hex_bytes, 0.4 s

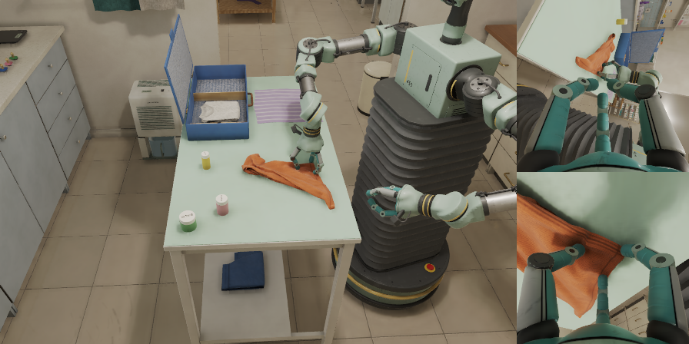R 179 996 1167, 0 100 0, 99 0 13, 60, tips 0 -38 147, 33 19 147, -33 19 147. L 339 872 880, -71 37 60, -57 -80 -18, 16, tips 0 16 147, 14 -8 147, -13 -8 146. Base. Camera 1855, 0 66 75, 100 1 0

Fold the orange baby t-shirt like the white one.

800800800800800800A6980084E8077D07DA8008317E67FF800800800800800800E46800800800800800800800800800800800800
